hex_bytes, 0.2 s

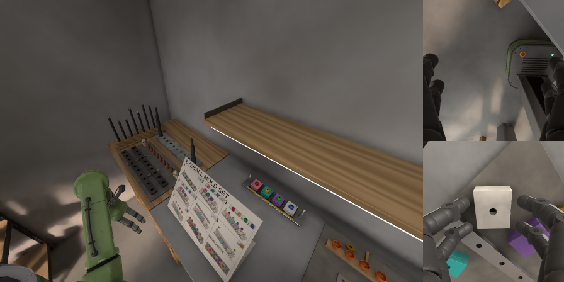R 629 705 -127, -1 100 0, -100 -1 -7, 56, tips 18 -36 146, 18 36 147, -18 36 147, -18 -36 146. L -354 614 278, 0 100 0, 100 0 -7, 126, tips 18 74 147, 18 -74 147, -18 -74 147, -18 74 147. Base. Camera 751, 0 59 81, 100 0 0

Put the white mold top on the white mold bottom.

7FC7FD88780880180D8CF800800800800800800800800800800800800800800800800800800000800800800800800800800800800800800800800800800
